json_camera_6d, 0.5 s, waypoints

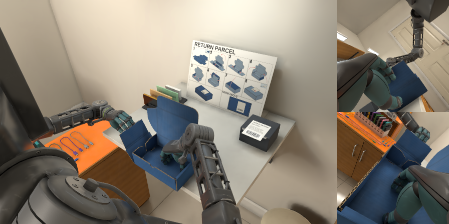R 21 204 896, 8 80 59, -76 -34 56, 59, tips 13 10 124, 21 85 125, 4 82 125, -13 83 122. L -171 89 992, 65 74 -17, -30 47 83, 41, tips 15 -19 124, 21 -75 125, 4 -75 126, -12 -76 121. Base. Camera 1525, -8 -81 -58
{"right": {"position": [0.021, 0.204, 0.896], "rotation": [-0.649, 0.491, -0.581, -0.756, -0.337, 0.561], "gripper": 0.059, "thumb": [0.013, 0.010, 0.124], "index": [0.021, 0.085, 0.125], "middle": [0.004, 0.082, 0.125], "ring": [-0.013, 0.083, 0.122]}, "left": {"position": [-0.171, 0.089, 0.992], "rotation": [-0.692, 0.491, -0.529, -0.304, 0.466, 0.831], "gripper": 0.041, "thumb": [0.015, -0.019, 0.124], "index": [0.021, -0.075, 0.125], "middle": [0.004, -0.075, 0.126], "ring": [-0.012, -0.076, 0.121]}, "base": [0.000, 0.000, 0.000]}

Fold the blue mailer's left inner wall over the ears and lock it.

{"right": {"position": [0.023, 0.221, 0.904], "rotation": [-0.647, 0.487, -0.588, -0.759, -0.329, 0.563], "gripper": 0.044, "thumb": [0.008, 0.018, 0.124], "index": [0.021, 0.081, 0.126], "middle": [0.003, 0.086, 0.127], "ring": [-0.013, 0.084, 0.122]}, "left": {"position": [-0.140, 0.079, 0.967], "rotation": [-0.651, 0.482, -0.587, -0.347, 0.499, 0.794], "gripper": 0.042, "thumb": [0.015, -0.019, 0.124], "index": [0.021, -0.075, 0.125], "middle": [0.004, -0.075, 0.125], "ring": [-0.012, -0.076, 0.121]}, "base": [0.000, 0.000, 0.000]}
